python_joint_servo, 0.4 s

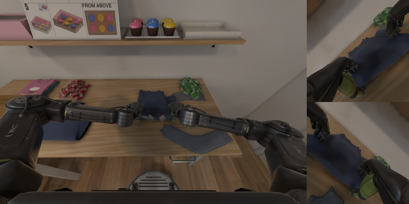R joints 56 44 -81 124 17 -77 76, 457 -112 903, 16 2 -99, 98 11 16, 54, tips 15 12 125, 21 81 125, 4 82 125, -13 82 121, -27 84 109. L joints 78 37 -105 122 21 -74 94, 456 81 903, 16 -2 -99, -98 12 -16, 54, tips 15 -13 124, 21 -81 125, 4 -82 125, -13 -82 122, -27 -84 109. Torso joints 461. Base. Head 0 49. Camera 102 0 1427, 66 0 -75, 0 -100 0
right.servo_j([0.970, 0.764, -1.406, 2.157, 0.292, -1.346, 1.325])
right.gripper.move(0.054)
right.move_thumb(0.015, 0.012, 0.125)
right.move_index(0.021, 0.081, 0.125)
right.move_middle(0.004, 0.082, 0.125)
right.move_ring(-0.013, 0.082, 0.121)
right.move_little(-0.027, 0.084, 0.109)
left.servo_j([1.353, 0.648, -1.841, 2.127, 0.367, -1.300, 1.644])
left.gripper.move(0.054)
left.move_thumb(0.015, -0.013, 0.124)
left.move_index(0.021, -0.081, 0.125)
left.move_middle(0.004, -0.082, 0.125)
left.move_ring(-0.013, -0.082, 0.122)
left.move_little(-0.027, -0.084, 0.109)
torso.move(0.461)
base.move(0.000, 0.000, 0.000)
head.move(0.001, 0.850)

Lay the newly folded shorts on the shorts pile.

right.servo_j([0.950, 0.758, -1.437, 2.122, 0.249, -1.308, 1.346])
right.move_middle(0.004, 0.081, 0.125)
right.move_ring(-0.013, 0.083, 0.121)
left.servo_j([1.310, 0.641, -1.855, 2.091, 0.316, -1.276, 1.656])
left.move_thumb(0.015, -0.012, 0.124)
left.move_index(0.021, -0.081, 0.126)
left.move_little(-0.028, -0.084, 0.109)
